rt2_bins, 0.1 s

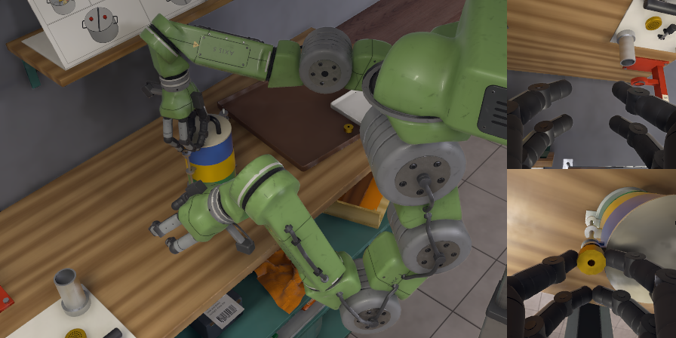R 604 65 190, -8 -1 -100, 14 -99 0, 20, tips 18 -18 146, 18 18 146, -18 7 143, -18 -7 143. L 421 322 276, 75 1 -67, -2 100 0, 35, tips 18 26 147, 18 -26 146, -18 -26 146, -18 26 146. Base. Camera -103 784 997, 45 -59 -67, -83 -56 -6

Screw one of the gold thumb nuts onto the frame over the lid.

0 129 130 128 129 127 85 246 128 128 128 128 128 128 128 128 128 128 128 128 128 128 128 128 128 128 182 128 128 128 128 128 128 128 128 128 128 128 128 128 128 128
